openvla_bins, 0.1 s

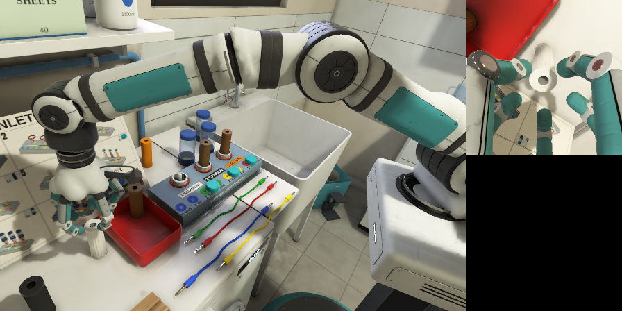R -299 127 571, -14 81 57, -78 26 -57, 52, tips 0 -34 147, 32 -11 147, 20 28 147, -20 28 147, -32 -11 146. Base. Camera 599, 14 -81 -57

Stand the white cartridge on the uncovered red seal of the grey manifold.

127 135 133 128 128 128 76 128 130 128 126 129 128 126 126 128 130 126 128 130 129 128 128 128 128
